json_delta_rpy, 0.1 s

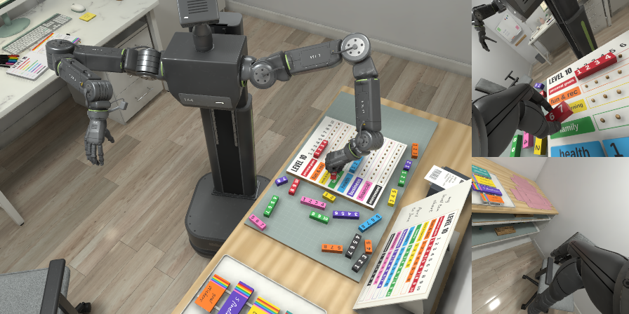R 420 -259 1083, 0 0 -100, 100 0 0, 81, tips 13 -10 103, 18 89 104, 3 90 105, -11 90 102, -24 88 86. L 232 481 896, 1 1 -100, -1 100 1, 7, tips 12 -25 105, 13 -53 105, 6 -36 59, -8 -30 53, -18 -33 48. Base. Camera 1250 436 2099, -64 -19 -75, -21 97 -8

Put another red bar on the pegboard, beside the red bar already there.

{"left": {"position": {"x": -28.5, "y": -4.0, "z": -0.9}, "rotation": {"roll": -0.1, "pitch": 0.6, "yaw": -2.5}, "grip": 0.00}}
